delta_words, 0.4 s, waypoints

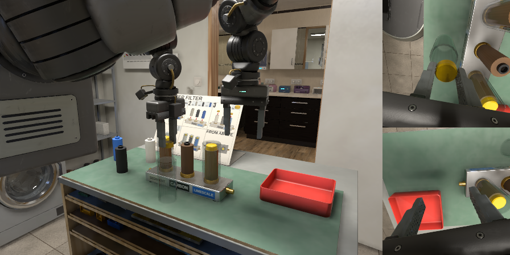R 133 166 644, 0 100 1, -92 0 38, 72. L -70 211 714, 0 100 1, 63 -1 77, 33. Base. Camera 402, 0 23 97, 100 1 0

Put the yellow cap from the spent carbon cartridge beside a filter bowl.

R right 0 L left 3 down 13 near 4 tipaway 0 close 9 B500500500
